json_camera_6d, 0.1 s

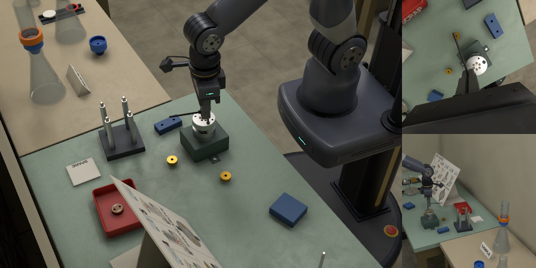R 10 -52 1260, 2 70 72, -20 -70 69, 3. Base. Camera 1009, -2 -70 -72
{"arm": {"position": [0.010, -0.052, 1.260], "rotation": [-0.980, 0.156, -0.125, -0.199, -0.700, 0.686], "gripper": 0.003}, "base": [0.000, 0.000, 0.000]}

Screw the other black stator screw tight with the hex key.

{"arm": {"position": [0.012, -0.050, 1.258], "rotation": [-0.783, 0.457, -0.422, -0.622, -0.553, 0.555], "gripper": 0.000}, "base": [0.000, 0.000, 0.000]}
